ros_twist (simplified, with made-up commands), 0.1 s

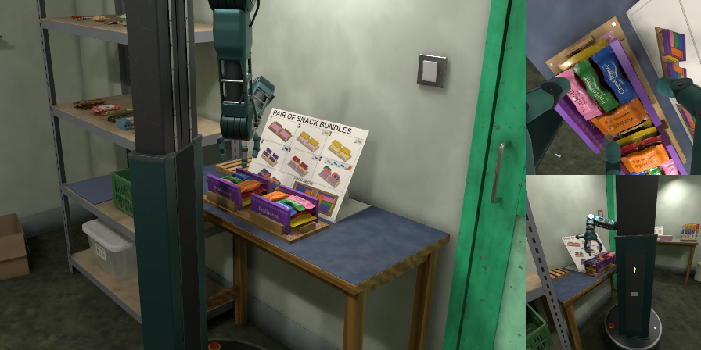R -19 305 150, 0 0 -100, 100 2 0, 102, tips 0 -60 153, 51 30 153, -51 30 153. Base. Camera 614 -1329 730, -30 89 -34, 95 32 1

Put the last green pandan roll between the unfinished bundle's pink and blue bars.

twist: {linear: {x: 0.035, y: 0.027, z: 0.029}, angular: {x: 0.00, y: 0.00, z: 0.00}}
gripper: {position: 0.134}
thumb: {thumb_x: 0.000, thumb_y: -0.052, thumb_z: 0.001}
index: {index_x: 0.048, index_y: 0.027, index_z: 0.001}
middle: {middle_x: -0.047, middle_y: 0.027, middle_z: 0.001}
cmd_vel: {linear: {x: 0.000, y: 0.000}, angular: {z: 0.00}}
